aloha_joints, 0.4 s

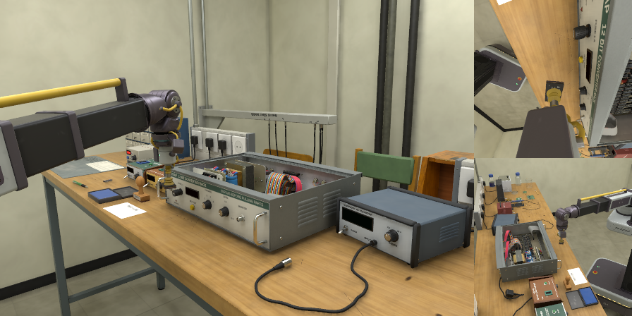R joints -71 97 90 161 0 -97 -66, 288 686 110, 0 0 -100, 69 73 0, 0. Torso joints 614. Camera 550 -144 337, -11 98 -19, 99 11 -3
[-1.237, 1.692, 0.090, 0.161, -0.002, -1.692, -1.148, 0.00, 0.614]

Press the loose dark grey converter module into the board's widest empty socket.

[-1.195, 1.729, 0.114, 0.184, -0.002, -1.730, -0.877, 0.00, 0.614]
